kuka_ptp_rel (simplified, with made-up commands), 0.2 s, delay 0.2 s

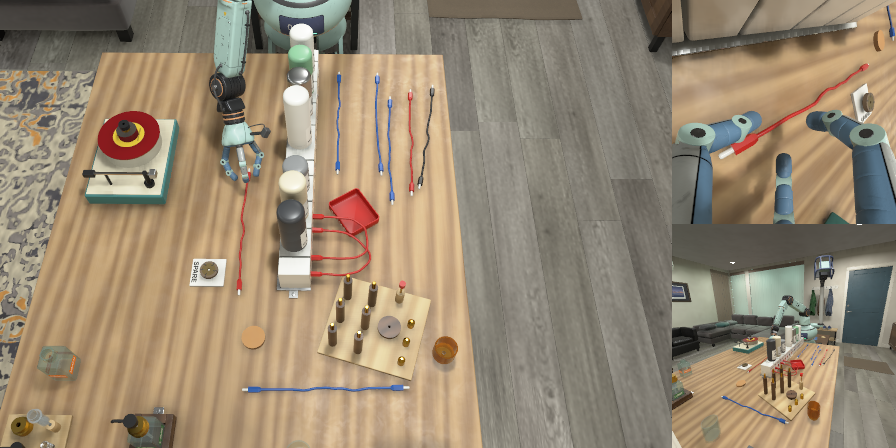R joints 19 53 93 -65 -25 99, 647 -146 54, 66 14 -74, 55 -76 35, 52, tips 0 -34 147, 29 17 147, -29 17 147. Torso joints 285. Base. Camera 1625 114 1469, -50 0 -87, 0 100 0

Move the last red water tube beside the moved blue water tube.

PTP_REL {A1 -0.08, A2 0.48, A3 -0.98, A4 -0.90, A5 0.25, A6 1.06}
GRIP(51.4)
SET_thumb({thumb_x 0.0, thumb_y 1.4, thumb_z -0.1})
SET_index({index_x -1.6, index_y -1.1, index_z 0.0})
SET_middle({middle_x 1.3, middle_y -1.4, middle_z -0.5})
